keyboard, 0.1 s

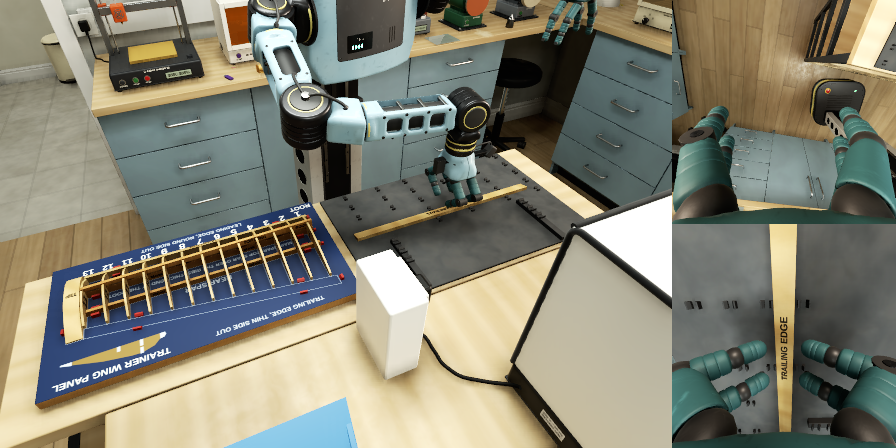R 234 591 742, -1 100 0, 38 0 -93, 29, tips 19 -23 109, 19 23 109, -19 23 110, -19 -23 109. L 599 372 1167, 0 100 0, -83 0 -55, 112, tips 19 66 131, 19 -66 131, -19 -66 131, -19 66 131. Base. Camera 1482, -2 66 75, 100 3 0

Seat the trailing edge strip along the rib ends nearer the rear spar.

R> f1 x1
